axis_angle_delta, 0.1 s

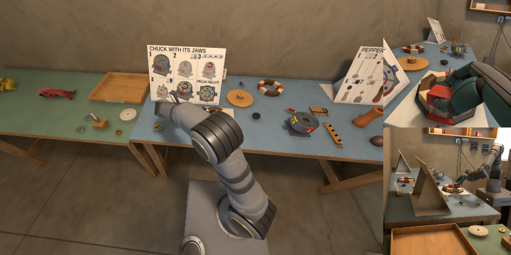R 482 158 937, 62 -25 -74, -17 -97 19, 20, tips 13 22 104, 18 54 105, 4 55 105. Base. Camera 13 166 1430, 59 5 -81, 8 -100 0

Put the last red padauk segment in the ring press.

position: -0.2 -0.3 -1.1; rotation: -0.24 0.11 -0.96 0.8; gripper: 0.5; thumb: 0.3 2.6 -1.0; index: -0.1 -1.7 -0.6; middle: 0.0 -0.9 -0.3
base: 0.0 0.0 0.0
